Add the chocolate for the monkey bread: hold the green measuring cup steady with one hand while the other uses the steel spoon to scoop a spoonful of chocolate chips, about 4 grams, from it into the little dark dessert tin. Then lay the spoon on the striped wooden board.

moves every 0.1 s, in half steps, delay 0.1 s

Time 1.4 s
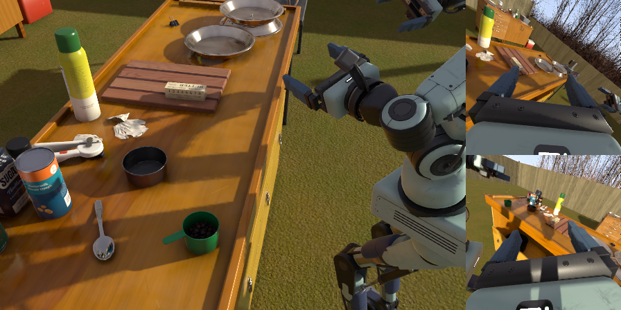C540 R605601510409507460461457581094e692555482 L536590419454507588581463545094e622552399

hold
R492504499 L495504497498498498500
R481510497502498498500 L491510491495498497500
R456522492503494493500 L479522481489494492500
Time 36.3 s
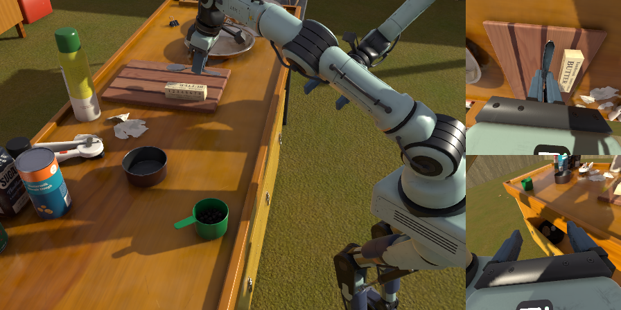C540 R559641471431532436432500573090e653568508 L477643509473595514461503408010e541594444

L492544542490526516500
L494540527492518511500
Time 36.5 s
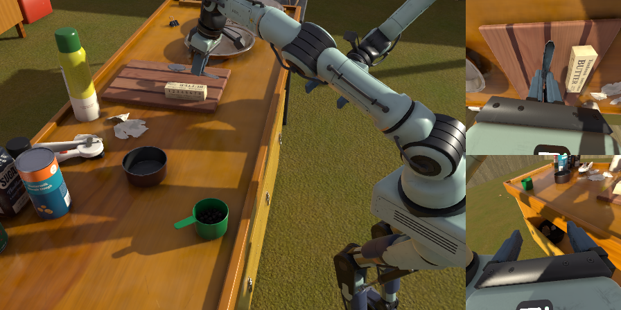C540 R560641471431532436432500573090e653568508 L476647513469594514453497412010e541597447

L496536515
L497528507
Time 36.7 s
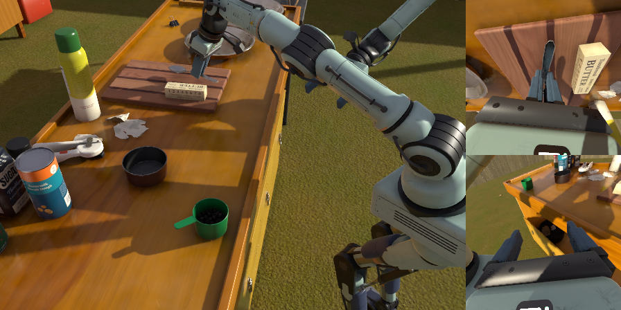C540 R560641471431532436432500573090e653568508 L476649514468594513451495413010e541598448

L500522502
L500514500
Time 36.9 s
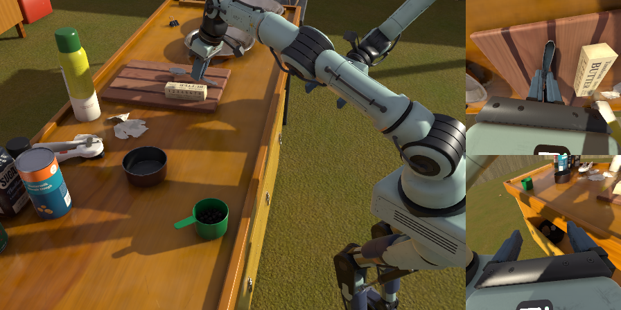C540 R560641471431532436432500573090e653568508 L476651515468594513450495413010e541599448

hold
hold
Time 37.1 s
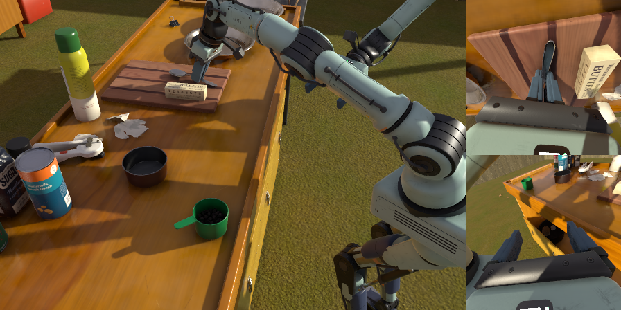C540 R559641471431532436432500573090e653568508 L476652515468594513450495413010e541599448

hold
L500502500500500500505
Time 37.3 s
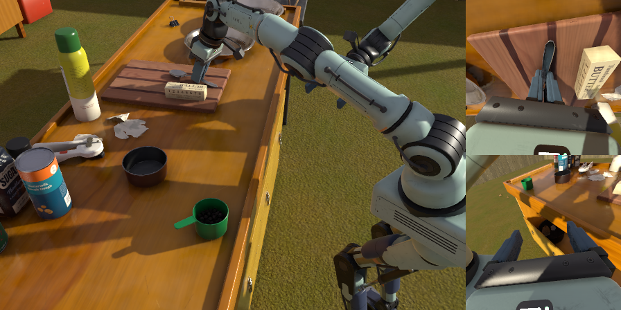C540 R559641471431532436432500573090e653568508 L476652515468594513450495413013e541599448

hold
L500500500500500500507
